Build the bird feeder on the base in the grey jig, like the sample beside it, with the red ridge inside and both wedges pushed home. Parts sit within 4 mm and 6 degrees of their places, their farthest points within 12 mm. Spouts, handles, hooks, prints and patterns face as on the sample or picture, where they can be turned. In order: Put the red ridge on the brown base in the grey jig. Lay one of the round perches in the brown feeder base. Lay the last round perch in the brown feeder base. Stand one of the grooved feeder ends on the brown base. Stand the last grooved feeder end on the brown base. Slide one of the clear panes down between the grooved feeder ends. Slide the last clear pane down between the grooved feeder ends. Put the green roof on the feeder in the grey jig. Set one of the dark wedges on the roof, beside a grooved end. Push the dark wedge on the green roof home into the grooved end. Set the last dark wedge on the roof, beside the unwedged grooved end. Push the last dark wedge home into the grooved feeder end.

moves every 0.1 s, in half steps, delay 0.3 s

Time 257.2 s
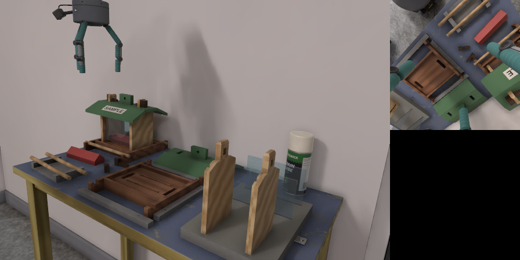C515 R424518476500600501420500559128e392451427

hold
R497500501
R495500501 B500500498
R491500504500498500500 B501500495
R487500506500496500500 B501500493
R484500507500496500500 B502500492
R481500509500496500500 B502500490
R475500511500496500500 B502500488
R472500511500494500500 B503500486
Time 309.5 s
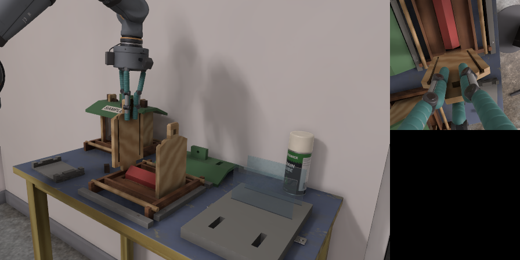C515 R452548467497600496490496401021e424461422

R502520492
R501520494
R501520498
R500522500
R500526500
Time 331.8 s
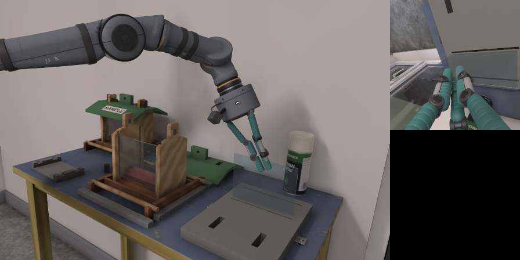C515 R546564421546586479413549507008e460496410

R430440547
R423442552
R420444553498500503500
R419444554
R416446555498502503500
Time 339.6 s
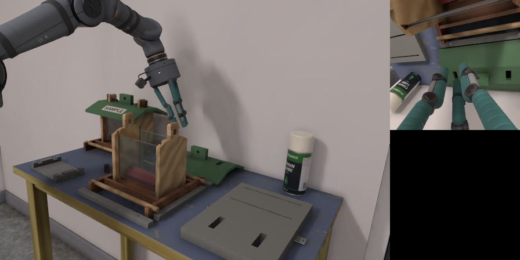C515 R493557480538592493408539510022e432480438

R534534553519498500500
R523524537514498499500
R514512520
hold
hold
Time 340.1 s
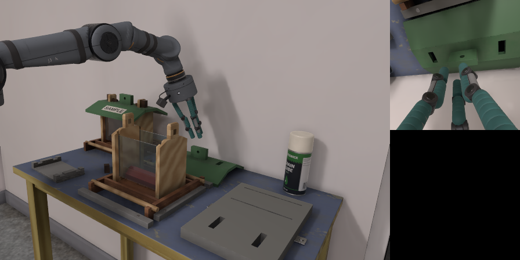C515 R506569498537592514408535515022e439499444

hold
R499510502502498501529
R497520501503498502500
R497532501504498505500
R497540501506498506500
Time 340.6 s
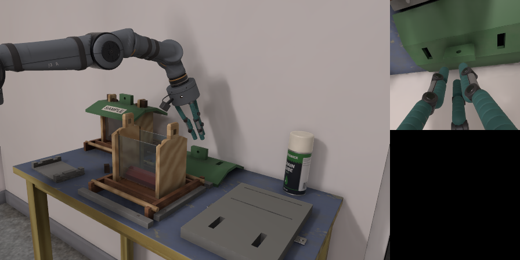C515 R507570501537591517408535515022e440503445

R497542501504498505500
R498536499
R500530500
R500528500
R500520500
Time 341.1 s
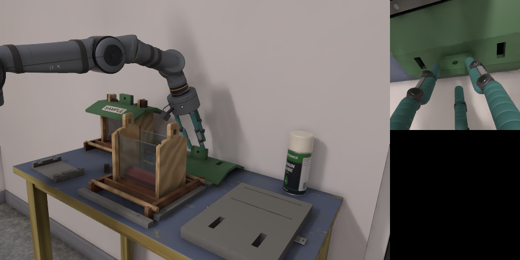C515 R507579501534592521406531515051e442506442

R500514500
hold
hold
hold
hold
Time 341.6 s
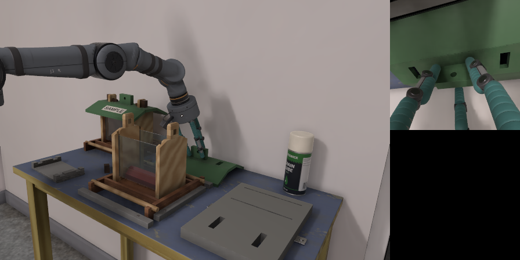C515 R506586501533592521406531514051e442509442

R500500500502500501465
hold
hold
hold
hold
hold
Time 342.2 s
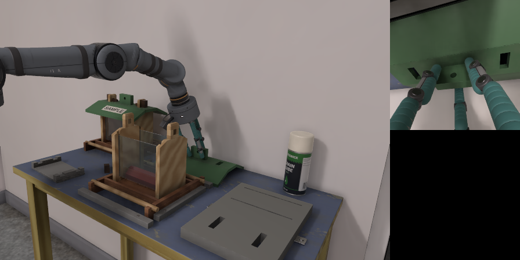C515 R506586501533592522406530515046e443509442

hold
hold
R502500501
R499494497e502488489
R494480490e500470477
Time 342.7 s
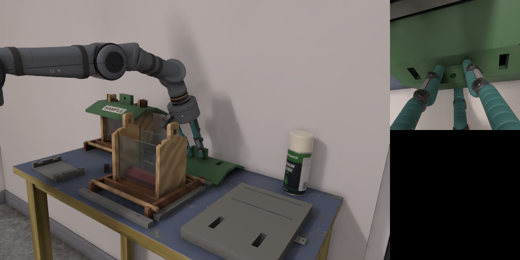C515 R506585501532592522406530514038e443509442

R489466479
R485454477
R488448481
R493452491
R498466496
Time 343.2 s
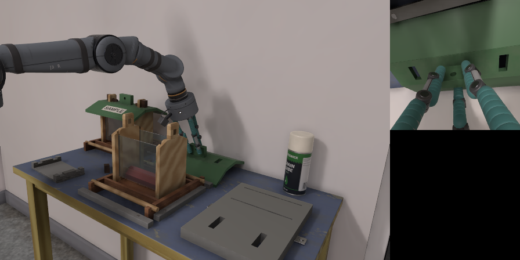C515 R504581498533592522406530514033e443503438

R500478500
hold
R500496500
hold
hold
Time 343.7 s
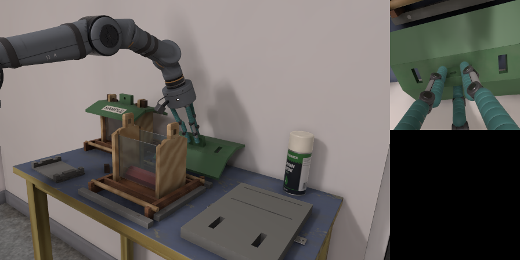C515 R502571495533592522406530515027e441494434

R498488496
R493472491497500501500
R487450483496500502500
R481432477495500504500
R475414471494500503500
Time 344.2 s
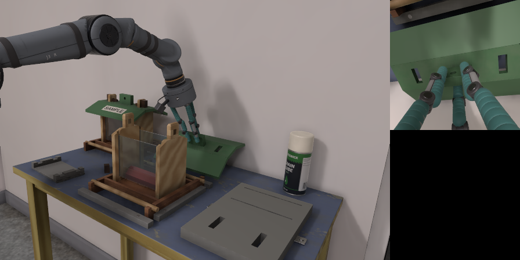C515 R502570495533592522406530515027e441493434

R472404465492500505500
R469400466491500507500
R472400465491500507500
R470402464491500507500
R467408457490502506500
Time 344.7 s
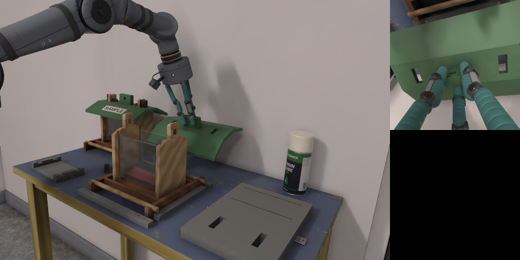C515 R497551488530594517405528513027e438480430

R461420449490502506500
R453436438489500507500
R448462427488500509500
R444488423487500511500
R439516427487500511500e474464445
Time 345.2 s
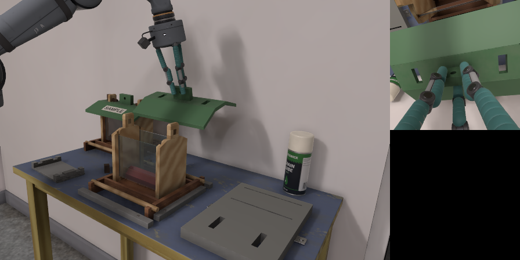C515 R488526477524597509403523511027e432468427

R439534431487500511500
R449542444488500509500
R462538461491502507500
R479530481495502504500
R489518491498500503500
